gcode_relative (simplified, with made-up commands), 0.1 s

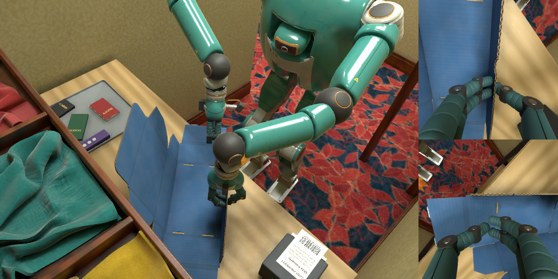R 537 22 843, 20 16 -97, 72 64 25, 0, tips 0 -6 140, 12 8 143, -12 7 143. L 670 180 826, -1 0 -100, -61 79 0, 0, tips 0 15 144, 12 1 145, -12 1 144. Base. Camera 1060 456 1669, -48 -41 -77, -67 74 2

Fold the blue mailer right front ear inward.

T1 M100 (thumb) 0.0 -0.1 1.7
